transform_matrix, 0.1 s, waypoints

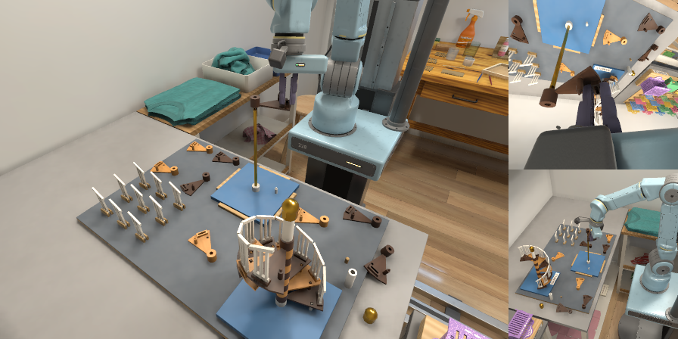R 437 11 294, 22 12 -97, -50 87 0, 9. Base. Camera 939 286 566, -63 -45 -64, -57 82 -1
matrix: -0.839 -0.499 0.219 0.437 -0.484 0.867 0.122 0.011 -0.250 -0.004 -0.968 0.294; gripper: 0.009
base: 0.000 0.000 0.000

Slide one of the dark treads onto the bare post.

matrix: -0.842 -0.498 0.207 0.437 -0.480 0.867 0.132 0.012 -0.245 0.012 -0.969 0.293; gripper: 0.000
